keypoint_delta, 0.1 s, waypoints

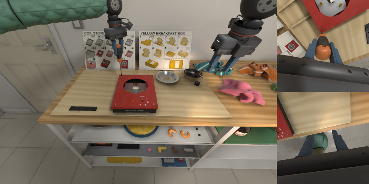R 306 212 378, 0 99 14, 100 0 -2, 50. L -112 237 622, 1 100 -2, -67 0 -74, 32. Base. Camera 477, 0 66 75, 100 0 0

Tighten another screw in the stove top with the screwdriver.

R500500500499500501499500501 L501502500498501517501500483 B500500500
